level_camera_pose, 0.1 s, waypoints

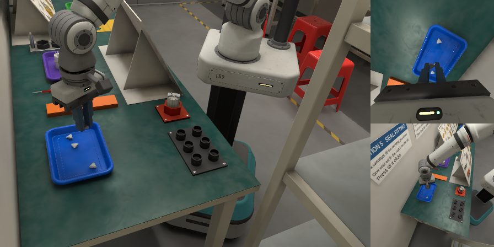R -192 482 573, -1 100 0, -57 -1 -82, 14. Camera 579, 6 62 78, 100 -10 0
R452620393499600500443499418014

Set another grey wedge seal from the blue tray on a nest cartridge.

R457618398499600500443500418012
